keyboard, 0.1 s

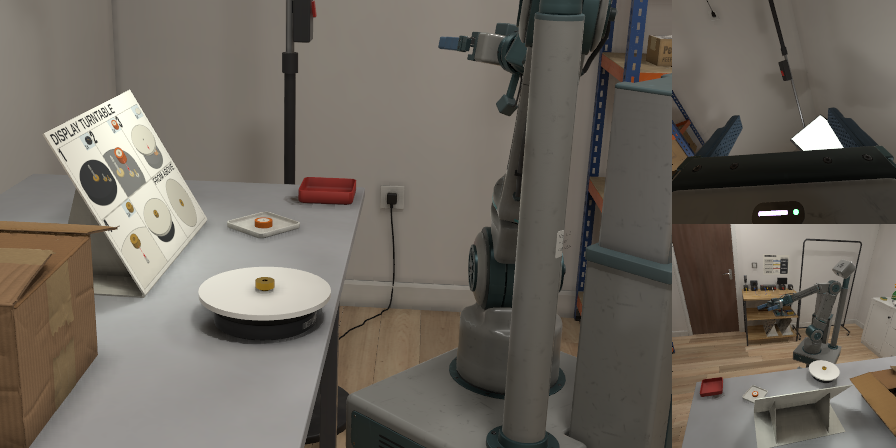R 244 199 1657, -39 7 92, -91 -20 -37, 110. Base. Camera 580, 1 30 95, 100 -2 0

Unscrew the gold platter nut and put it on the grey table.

> a6 f3 w5 k2 e1 j3 x5
